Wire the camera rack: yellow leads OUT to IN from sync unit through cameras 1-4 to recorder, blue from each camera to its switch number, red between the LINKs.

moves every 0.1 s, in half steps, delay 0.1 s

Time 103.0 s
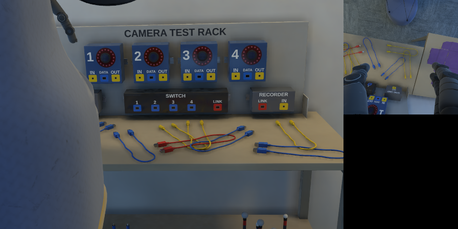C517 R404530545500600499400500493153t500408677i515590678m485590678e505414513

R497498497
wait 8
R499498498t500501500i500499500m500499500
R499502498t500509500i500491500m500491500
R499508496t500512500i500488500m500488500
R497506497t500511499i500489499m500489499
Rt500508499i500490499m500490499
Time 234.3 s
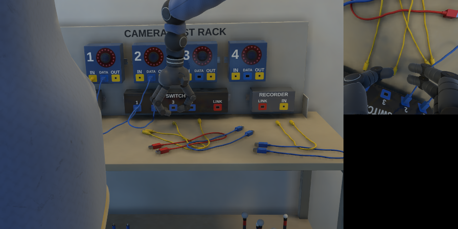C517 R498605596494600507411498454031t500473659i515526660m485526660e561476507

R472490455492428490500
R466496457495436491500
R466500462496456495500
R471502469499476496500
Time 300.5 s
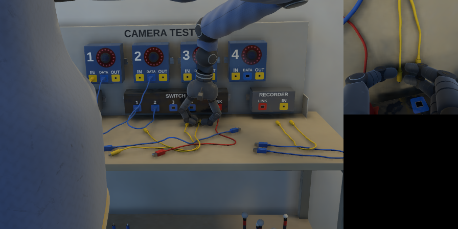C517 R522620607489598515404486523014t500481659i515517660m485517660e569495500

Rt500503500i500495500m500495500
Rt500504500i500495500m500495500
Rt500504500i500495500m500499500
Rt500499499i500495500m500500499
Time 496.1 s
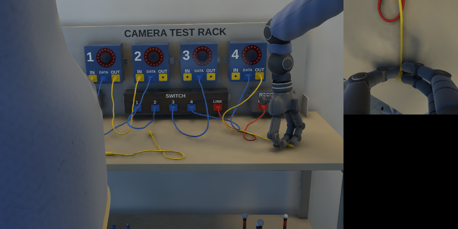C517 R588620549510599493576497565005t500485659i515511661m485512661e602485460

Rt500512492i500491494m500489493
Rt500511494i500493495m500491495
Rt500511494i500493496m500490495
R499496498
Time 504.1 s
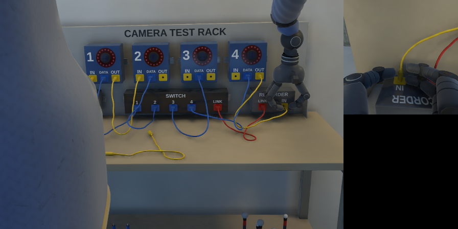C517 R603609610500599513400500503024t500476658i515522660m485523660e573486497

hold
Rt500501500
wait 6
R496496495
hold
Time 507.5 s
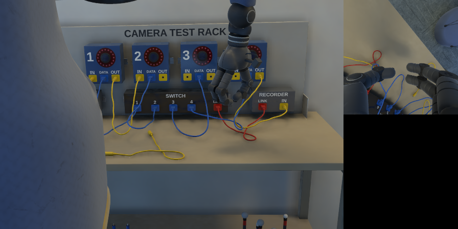C517 R540583547491599509425499434023t500476659i515522660m485522661e606469451

R374514479498468501500e464490568
R372516481498468501500e458488574
R373516487499470503500e450492580
R375520489497470503500e446496581
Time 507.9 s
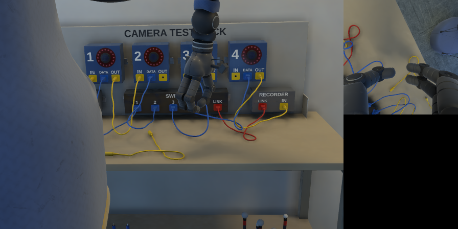C517 R513587543489599506443499418023t500476659i515522660m485522661e598466465

R375520493499470503500e438498584
R375520493499472503500e434502584
R373520494501474502500e428506584
R375520493500474500500e423508584
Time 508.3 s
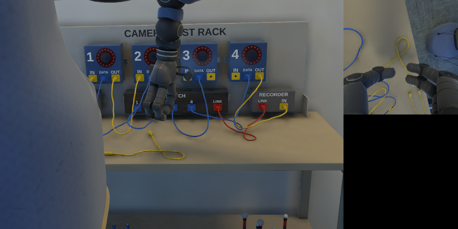C517 R486592541488599502461497408023t500476659i515522660m485522661e584465484

R375522493500476500500e418512581
R376520495499478503500e412512577
R384530494499480503500e414520570
R397542495501484502500e417528562
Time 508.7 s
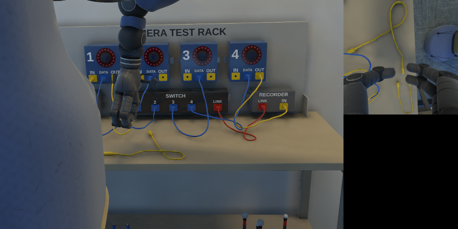C517 R460597540488599499478496402023t500476659i515522660m485522661e565466503

R429550495500490500500
R469548497
R494534496
R501514497
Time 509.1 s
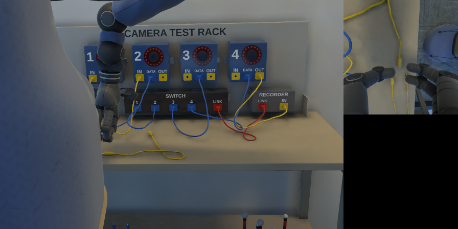C517 R448608540488599498484496401023t500476659i515522660m485522661e551472513

hold
hold
hold
hold
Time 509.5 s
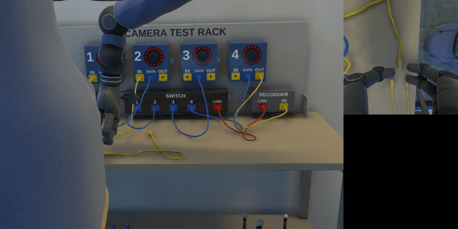C517 R448609540487599498484496401023t500476659i515522660m485522661e551474513

hold
R500498500
hold
hold
hold
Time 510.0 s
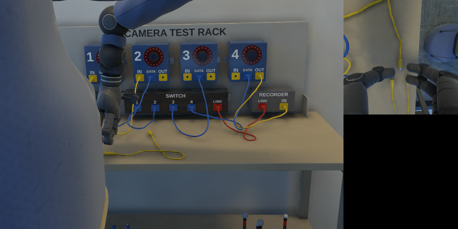C517 R448609540487599498484496401023t500476659i515522660m485522661e551474513

R499500498
R501504497500498500500
R502508499
R502508499502498499500
R502508499
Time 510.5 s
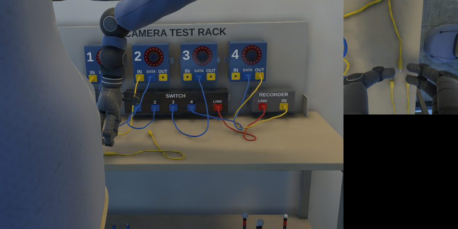C517 R448610540487599498485496401023t500476659i515522660m485522661e551474513

R504506499500498500500
R504506499500498500500
R502508499
R502508499500498500500
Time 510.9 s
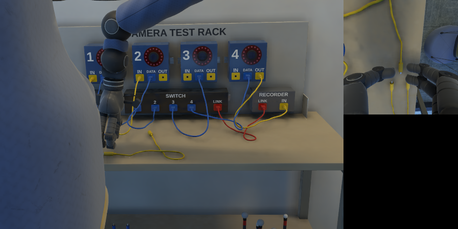C517 R449612540488599498486496401023t500476659i515522660m485522661e552476513

R502508499
R502508499
R501508497502498499500
R501508497
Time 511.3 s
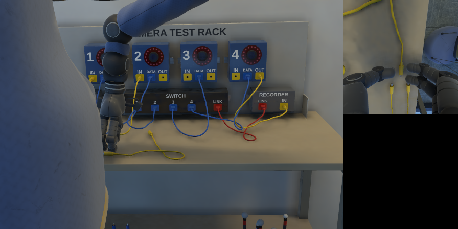C517 R450615540488599498487496401023t500476659i515522660m485522661e552477513

R501506497500498500500
R502506499
R500506500
R499508498
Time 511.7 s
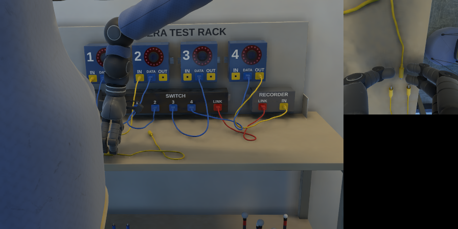C517 R451617540488599498489496401023t500476659i515522660m485522661e552478513

R499508496
R499506496
R497506499
R497508499
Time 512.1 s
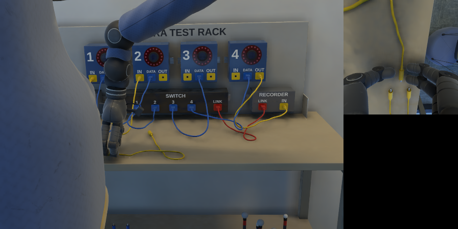C517 R451619540488599498489496401023t500476659i515522660m485522661e552480513

R499508498e503504501
R499506498e500506500
R497506499m500500499e503506501
R499498498
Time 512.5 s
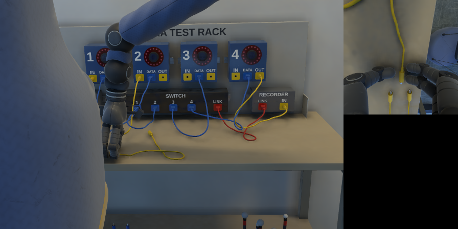C517 R451621540488599498489496401023t500477658i515521659m485522661e551480514

Ri500501501
R497496499i500501501
hold
hold
hold
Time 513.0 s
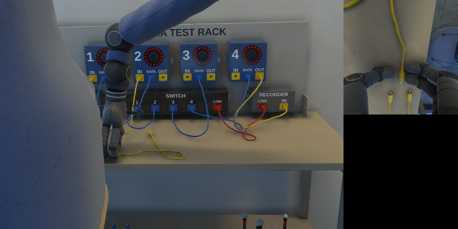C517 R451621540488599498489496401024t500476659i515522660m485522660e551481514

Rt500501500i500500501
Rt500505500i500495500m500495500
R499494498
Rt500504500i500495500
Rt500503500i500495500m500495500
Rt500503500i500495500m500495500
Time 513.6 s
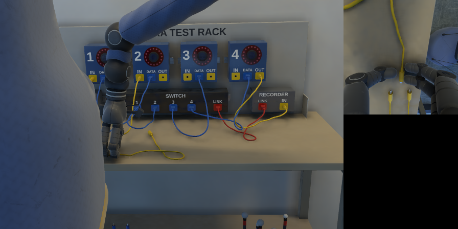C517 R451620540488599498489496401015t500481659i515517660m485518660e551480513

Rt500503500i500495500m500495500
Rt500504500i500495500m500495500
Rt500504500i500495500m500495500
Rt500499500i500495500m500501500
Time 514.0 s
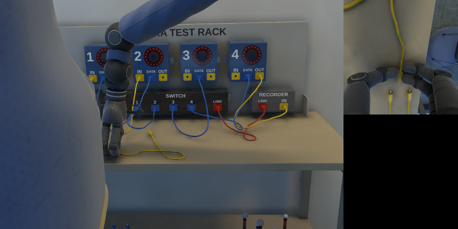C517 R451620540488599498489496401006t500484659i515512660m485513660e551480513

Rt500507496i500494497m500494497
Rt500513492i500489494m500489494
Rt500512493i500492494m500490495
Ri500492495m500489495
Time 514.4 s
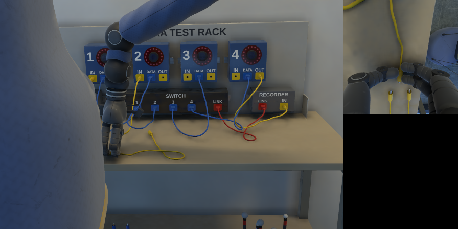C517 R451620540488599498489496401003t500485659i515509660m485512660e551480513

Rt500512493i500491495
R497494497t500513492i500491494m500488494
R498472494
R500444494
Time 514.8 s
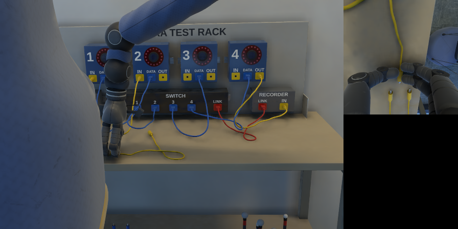C517 R451620540488599498489496401003t500485659i515509660m485512661e551480513

R502410489503508501500t500514491i500490493m500487493
R510388481504516500500e534438472
R533388470504520499500t500515490i500489493m500486492e552436458
R557402458504522499500e571450440
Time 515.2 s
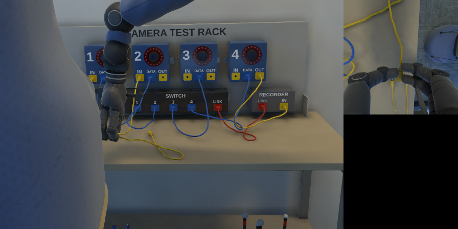C517 R452603538487599501483498401003t500485659i515509660m485512661e557471509

R577416449504526500500e593466421
R588428444507528502500t500517490i500488493m500485492e602478404
R593432447508530503500e605482390
R596438448507530502500t500517488i500487491m500484491e599494386
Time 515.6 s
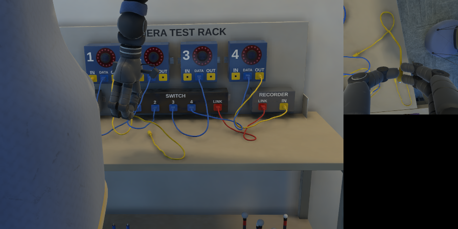C517 R467584529487599508465503406003t500485659i515509660m485513661e575461493

R598440455507532502500t500518488i500486491m500483491e595500379
R603448462506532500500e589506375
R611458472506534500500t500519487i500485490m500482490e582516369
R614466479506534498500
